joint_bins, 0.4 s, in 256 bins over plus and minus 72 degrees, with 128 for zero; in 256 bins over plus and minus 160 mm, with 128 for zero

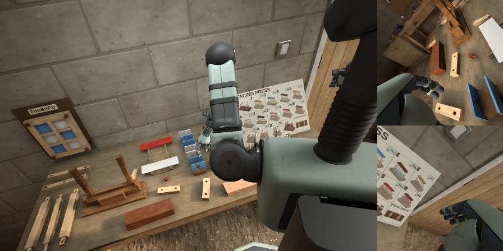R joints 146 28 39 96 47 -12 -25, 578 -209 326, 1 0 -100, 100 0 1, 81, tips 13 -10 103, 18 89 104, 3 90 105, -11 90 102. L joints 140 9 1 121 40 -45 124, 324 339 154, 1 0 -100, 86 -51 0, 64, tips 12 -1 105, 20 -78 105, 5 -77 106, -9 -34 55. Torso joints 749. Base. Camera -283 197 779, 75 25 -61, 23 -97 -12

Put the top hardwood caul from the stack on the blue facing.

128 128 128 128 128 128 128 255 128 128 128 128 128 128 128 128 128 128 128 128 139 160 111 126 130 116 160 202 128 128 128 128 128 128 128 128 128 128 128 128 128 128 128 128
